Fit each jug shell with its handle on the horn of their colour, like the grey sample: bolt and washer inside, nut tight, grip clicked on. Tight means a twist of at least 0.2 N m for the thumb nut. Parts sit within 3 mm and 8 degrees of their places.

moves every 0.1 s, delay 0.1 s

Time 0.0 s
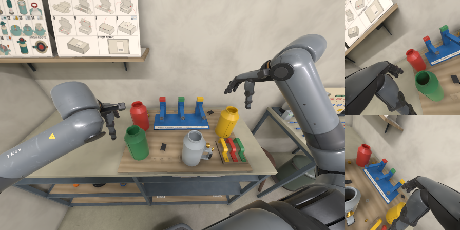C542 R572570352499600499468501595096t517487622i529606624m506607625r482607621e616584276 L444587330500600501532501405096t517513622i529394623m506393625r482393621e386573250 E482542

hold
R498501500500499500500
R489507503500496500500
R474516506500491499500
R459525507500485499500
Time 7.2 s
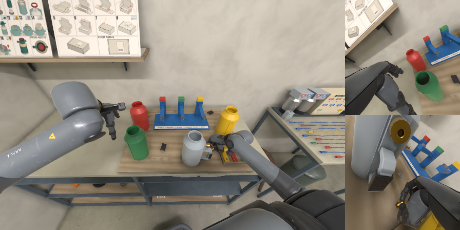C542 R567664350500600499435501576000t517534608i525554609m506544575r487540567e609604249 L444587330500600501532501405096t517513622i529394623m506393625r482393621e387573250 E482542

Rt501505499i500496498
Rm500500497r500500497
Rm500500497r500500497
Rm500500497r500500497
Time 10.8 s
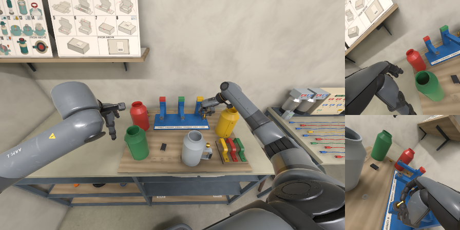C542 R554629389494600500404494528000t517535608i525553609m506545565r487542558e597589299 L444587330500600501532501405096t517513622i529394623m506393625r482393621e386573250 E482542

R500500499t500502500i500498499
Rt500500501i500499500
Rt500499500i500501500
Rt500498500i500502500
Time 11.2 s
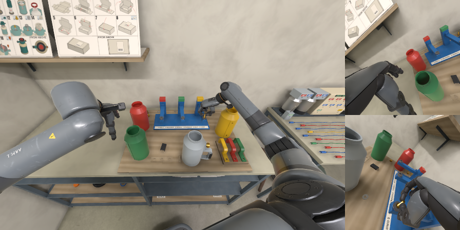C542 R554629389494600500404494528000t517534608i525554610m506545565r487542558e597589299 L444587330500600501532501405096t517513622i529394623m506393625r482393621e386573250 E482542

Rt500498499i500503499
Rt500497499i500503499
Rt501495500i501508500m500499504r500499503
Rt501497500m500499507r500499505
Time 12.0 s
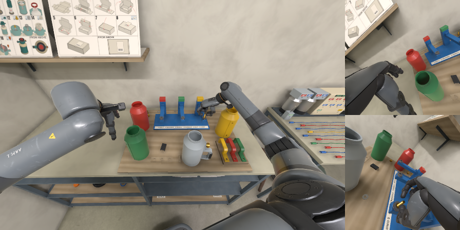C542 R554628389494600500404494528007t517530607i525563609m506544574r487540565e597589299 L444587330500600501532501405096t517513622i529394623m506393625r482393621e386573250 E482542

R500491500m500500501r500500501
R501487500
R501486500
R500489500
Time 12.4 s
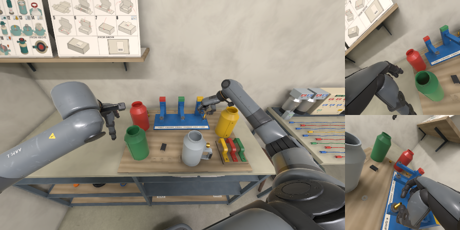C542 R554624389494600500404494528007t517530607i525563609m506544575r487540566e597587299 L444587330500600501532501405096t517513622i529394623m506393625r482393621e387573250 E482542

R500494500
R500497500
hold
hold
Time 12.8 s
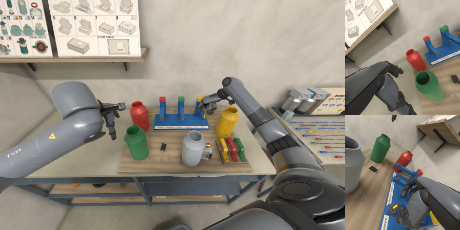C542 R554622389494600500404494528007t517530607i525563609m506544575r487540566e598587299 L444587330500600501532501405096t517513622i529394623m506393625r482393621e387573250 E482542

hold
R498496499500501499500
R496491498500504499500
R493483495500508499500
R491477493499512499500
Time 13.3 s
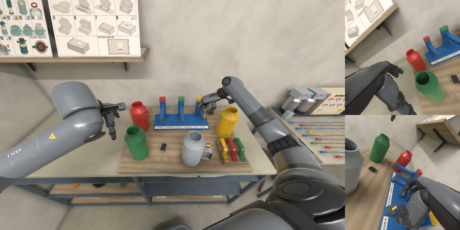C542 R553619389495600500405495532007t517530607i525563609m506544575r487540566e599586298 L444587330500600501532501405096t517513622i529394623m506393625r482393621e387573250 E482542

R489473492499515499500
R486471491499516499500
R485472491499517499500
R485474491500517499500
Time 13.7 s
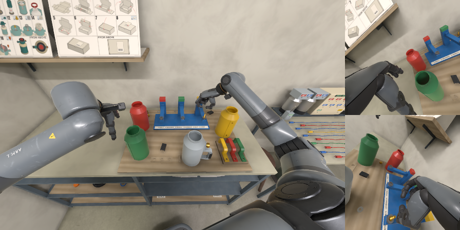C542 R548608385497600500415498552007t517530607i525563609m506544575r487540566e603585296 L444587330500600501532501405096t517513622i529394623m506393625r482393621e386573250 E482542

R487479491500516498500
R489484493499514499500
R492489495499510500500
R495494497500506499500
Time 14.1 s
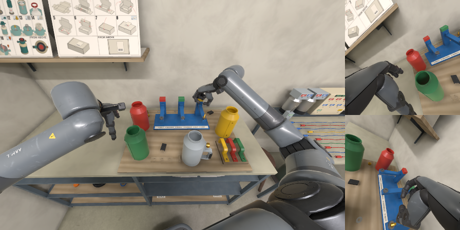C542 R543599382499600499428500570007t517530607i525563609m506544575r487540566e604583295 L444587330500600501532501405096t517513622i529394623m506393625r482393621e387573250 E482542

hold
hold
hold
B500500498
B501500493
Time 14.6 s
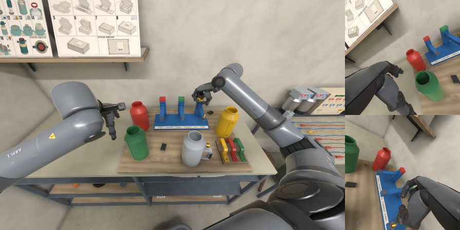C542 R542598382500600500431501572007t517530607i525563609m506544575r487540566e604583295 L444587330500600501532501405096t517513622i529394623m506393625r482393621e387573250 E482542

B502500484
B503500475
R502500500 B504500467
L502500501 B505500460
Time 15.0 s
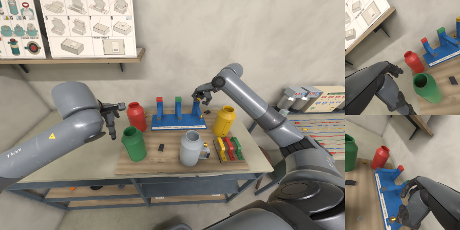C542 R542598382500600500431501572007t517530607i525563609m506544575r487540566e606583294 L444587330500600501532501405096t517513622i529394623m506393625r482393621e387573252 E482542

B506500453
R501500500 B507500446
B508500440
R501500500 L501499500 B509499435
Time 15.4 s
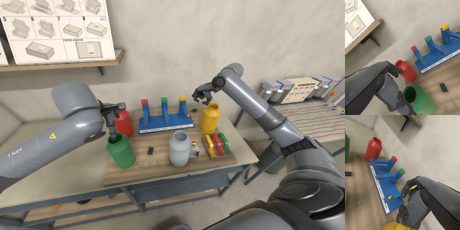C542 R543598381500600500431501572007t517530607i525563609m506544575r487540566e606583293 L444587330500600501532501405096t517513622i529394623m506393625r482393621e388573254 E482542

B510499430
B510499425
R501500500 L501500500 B510499422
R501500499 B510499419
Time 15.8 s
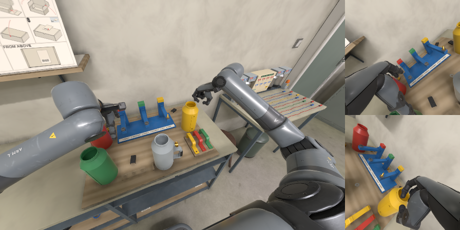C542 R543598381500600499431501572007t517530607i525563609m506544575r487540566e607583292 L445587330500600501532500405096t517513622i529394623m506393625r482393621e388573254 E482542

B511499417
B511499415
B511499415
B511499416
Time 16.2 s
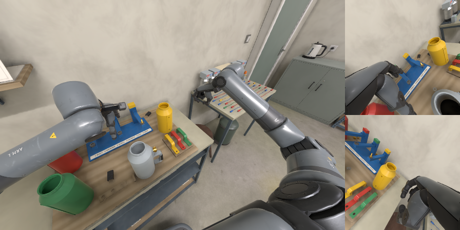C542 R543598381500600499431501572007t517530607i525563609m506544575r487540566e607583292 L445587330500600501532501405096t517513622i529394623m506393625r482393621e388573255 E482542

B511499417
B511499419
B510499422
B510499426
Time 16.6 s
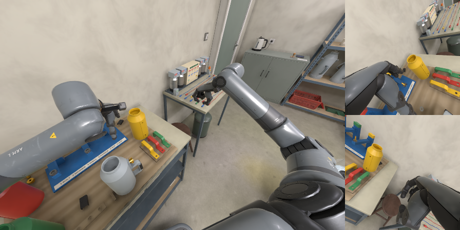C542 R543598381500600499431501572007t517530607i525563609m506544575r487540566e607583292 L445587330500600501532501405096t517513622i529394623m506393625r482393621e388573254 E482542

B509499430
B509499435
B508499441
B507499448
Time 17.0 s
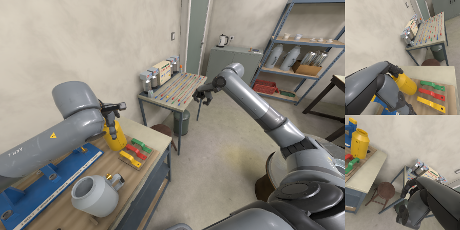C542 R543598381500600500431500572007t517530607i525563609m506544575r487540566e606583293 L445587330500600501532501405096t517513622i529394623m506393625r482393621e387573253 E482542

R499499500 L499500499 B506499455
B505499462
B504499469
R499500499 B503499476
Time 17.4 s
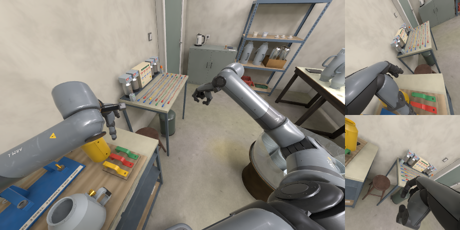C542 R543598381500600500431500572007t517530607i525563609m506544575r487540566e605583294 L444587330500600501532501405096t517513622i529394623m506393625r482393621e387573252 E482542

L499500499 B502499484
R498500500 L498500499 B501499492
hold
hold
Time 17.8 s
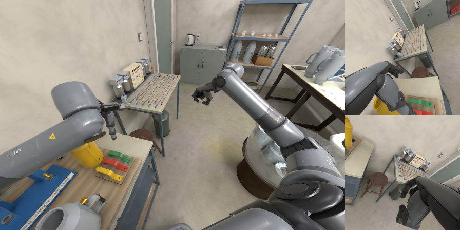C542 R542598381500600500431500572007t517530607i525563609m506544575r487540566e604583295 L444587330500600501532501405096t517513622i529394623m506393625r482393621e386573250 E482542

hold
hold
hold
B500500500 E503500
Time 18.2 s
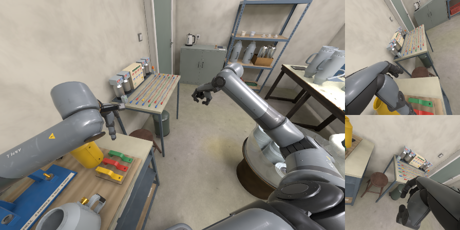C542 R542598382500600500431501572007t517530607i525563609m506544575r487540566e604583295 L444587330500600501532501405096t517513622i529394623m506393625r482393621e386573250 E482542

E520502
E548505
E581509
E612513
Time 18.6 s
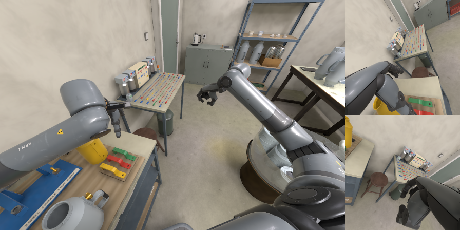C543 R560598376500600500439501580007t517530607i525563609m506544575r487540566e612583284 L456586336500600501521501402096t517513622i529394623m506393625r482393621e390573263 E488543

E635515
E649517
E651517
E642516
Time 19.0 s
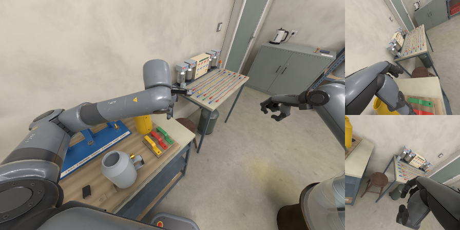C546 R632596323500600499492501600007t517530607i525563609m506544575r487540566e625581217 L523585345501600500465501406096t517513622i529394623m506393625r482393621e428571320 E521546

E621513
E592510
E556506
hold
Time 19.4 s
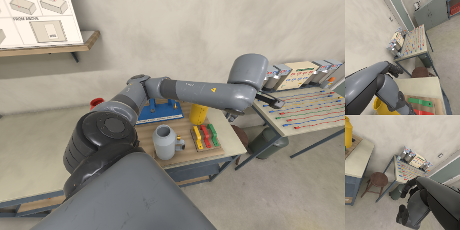C550 R662595250500600500541501591007t517530607i525563609m506544575r487540566e605580160 L577584322501600500424501435096t517513622i529394623m506393625r482393621e482570346 E550549

hold
hold
hold
hold
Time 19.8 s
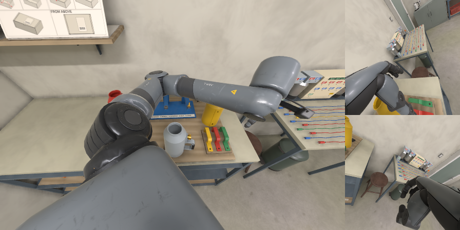C550 R663595240500600500547501588007t517530607i525563609m506544575r487540566e600580154 L583584317501600500420501440096t517513622i529394623m506393625r482393621e489570347 E553550

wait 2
R500495500e500496500 L500495500e500495500
R500487500e500488500 L500487500e500488500
R500480500e500481500 L500481500e500481500
R499479500e500479500 L499479500e500479500
R499482500e499481500 L499481500e499481500
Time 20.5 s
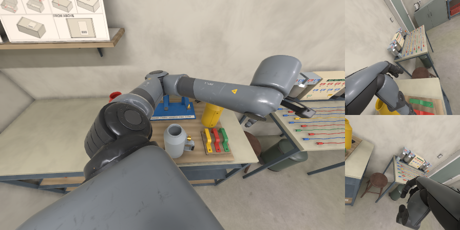C550 R663594240500600500547500588007t517530607i525563609m506544575r487540566e601578154 L583583317501600500420501440096t517513622i529394623m506393625r482393621e489568347 E553550

R500489500e499488499 L500489500e499488500
L500497500
hold
hold
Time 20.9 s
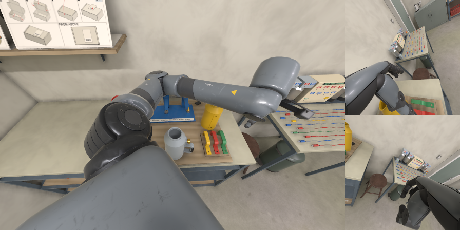C550 R663595240500600500547501588007t517530607i525563609m506544575r487540566e601580154 L583584317501600500420501440096t517513622i529394623m506393625r482393621e489570347 E553550

hold
hold
Lm500501500
Lm500515500r501508501
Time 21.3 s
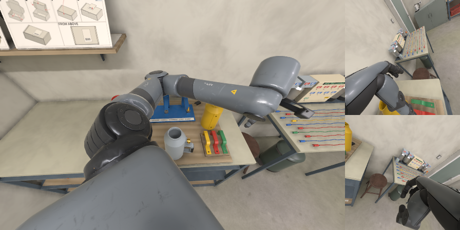C550 R663595240500600500547501588007t517530607i525563609m506544575r487540566e601580154 L583584317501600500420501440096t517513622i529394623m506393625r482393621e489570347 E553550

Lm500547486r503537497
Li500501500m500555466r505562472
Lm500543454r504555453
Lm500519465r502528452
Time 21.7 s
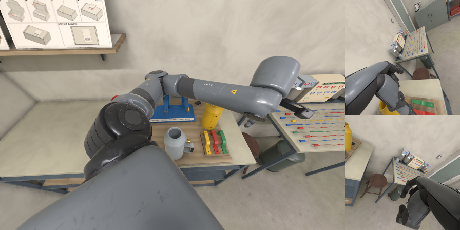C550 R663595240500600500547501588007t517530607i525563609m506544575r487540566e600580154 L583584317501600500420501440073t517513622i529395624m506451593r487454596e489570347 E553550

Lr500506472
Lm500501494
Lr500500496
Lt500495502i499510502
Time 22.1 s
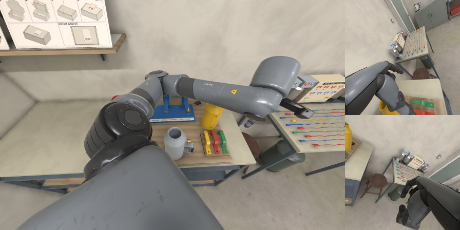C550 R663595240500600500547501588007t517530607i525563609m506544575r487540566e601580154 L583584317501600500420501440071t517513622i529395624m506456575r487460568e489570347 E553550

Lt500489502i499516500
Li499515498
Lt500490500i499511492
Lt500491496i499511486
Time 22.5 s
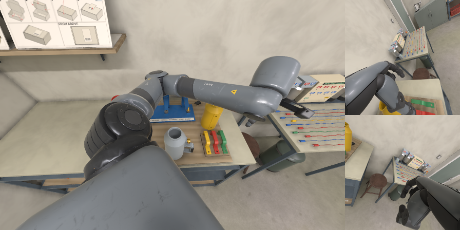C550 R663595240500600500547501588007t517530607i525563609m506544575r487540566e601580154 L583584317501600500420501440050t517501624i527413622m506456575r487460567e489570347 E553550

Lt500489491i499511488
Lt500488485i499511492
Lt500489487i499510497
Lt500490492i499510499
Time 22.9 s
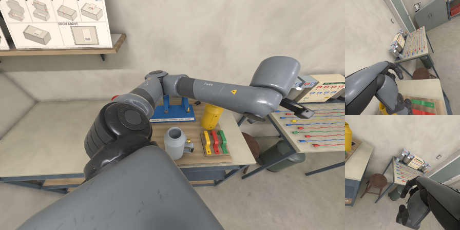C550 R663595240500600500547501588007t517530607i525563609m506544575r487540566e601580154 L583584317501600500420501440028t517486610i526428609m506456575r487460567e489570347 E553550

Lt500490497i500505500
Lt500489499i500504500
Lt500498499i500503499
Lt501490497i499513494m500500497r500499498
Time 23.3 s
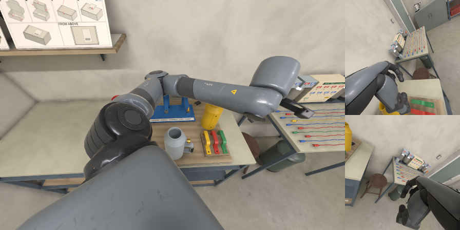C550 R663595240500600500547501588007t517530607i525563609m506544575r487540566e601580154 L583584317501600500420501440013t517475607i526435609m506456575r487460567e489570347 E553550

Lt500501500i500501500m500501500r500499500
Lt500499501m500500501r500500501
Lt500501501i500497502m500500501r500500501
L497500502t501488496i499510495m500500498r500500498
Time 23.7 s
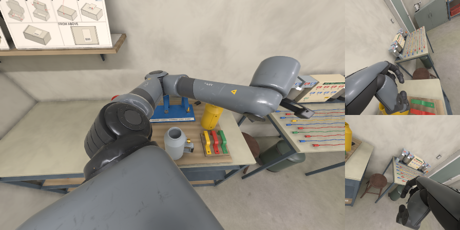C550 R663595240500600500547501588007t517530607i525563609m506544575r487540566e601580154 L583584317501600500420501440010t518474607i525437608m506456575r487460567e489570347 E553550

L492501505500499501500t500499500i500499501m500499500r500501500
L482503511499499502500t499501501m500500501r500500501
L471506518499498502500r500500501
L462508524499498503500
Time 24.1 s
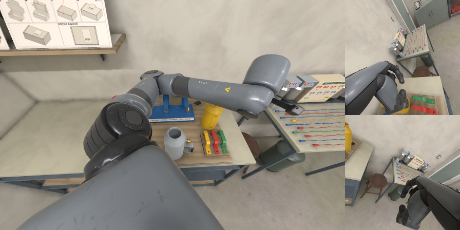C550 R663595240500600500547501588007t517530607i525563609m506544575r487540566e600580154 L575585322499600499421499439008t517471607i525437609m506456575r487460567e480570348 E553550

L457510528498497504500i500499500
L455512529498497504500
L455512529499497504500
L456511528499497505500e455518482
